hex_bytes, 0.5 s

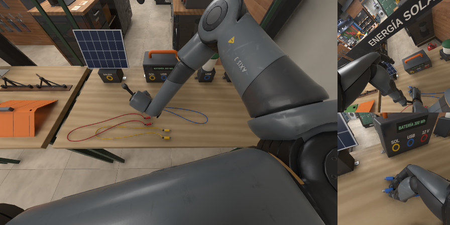R -185 531 414, -62 75 22, 59 25 77, 0, tips 16 36 124, 24 55 126, 6 44 73, -13 41 65. L -73 70 381, 0 100 0, 24 0 -97, 71, tips 17 13 122, 29 -105 124, 6 -44 75, -13 -40 67. Base. Head -14 58. Camera 547, 0 85 53, 100 0 0

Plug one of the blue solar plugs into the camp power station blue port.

8AA7BE730800800800FFF8008008008008008008008027C17FF8017CA800800800800800800444800800800800800800800800800800800800800800800800800
